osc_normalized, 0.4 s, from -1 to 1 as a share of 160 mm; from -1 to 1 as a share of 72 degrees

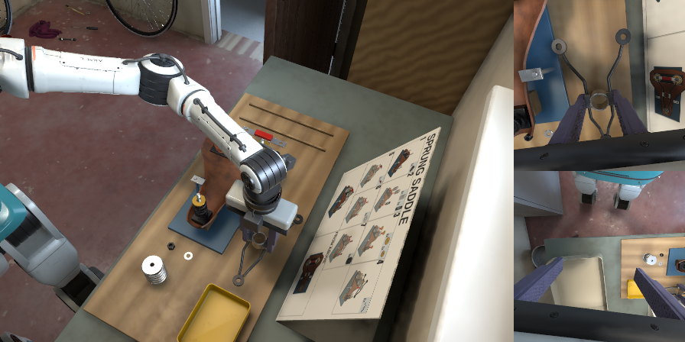R 342 -6 389, 0 0 -100, 0 100 0, 128. L 524 425 63, 0 0 -100, 98 19 0, 47. Base. Camera 746 100 870, -34 47 -81, 79 61 2

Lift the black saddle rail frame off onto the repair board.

[0.000, 0.000, 0.000, 0.000, 0.000, 0.000, -1.00, -0.004, 0.003, -0.162, -0.001, 0.003, -0.001, 0.03, 0.000, 0.000, 0.000]
